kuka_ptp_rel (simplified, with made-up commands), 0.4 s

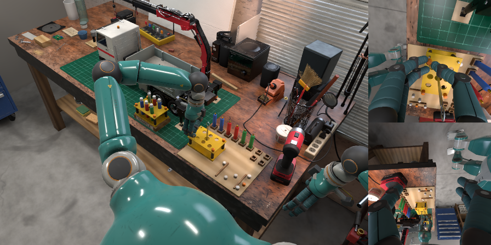R joints 117 100 -61 134 124 -78 -108, 360 -191 989, 4 33 -94, -99 12 0, 110, tips 0 -64 146, 12 63 147, -12 63 147. L joints 142 82 -109 113 -69 80 52, 466 252 911, -5 3 -100, 100 -1 -5, 3, tips 0 11 145, 12 -12 147, -12 -7 146. Torso joints 367. Base. Camera -227 -184 1735, 60 41 -69, 57 -82 0

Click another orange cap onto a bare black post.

R: PTP_REL {A1 -0.05, A2 0.05, A3 -0.02, A4 0.02, A5 -0.01, A6 0.05, A7 -0.06}
R: GRIP(109.9)
L: PTP_REL {A1 0.60, A2 0.10, A3 -2.14, A4 -0.17, A5 0.27, A6 -1.25, A7 -1.04}
L: GRIP(0.0)
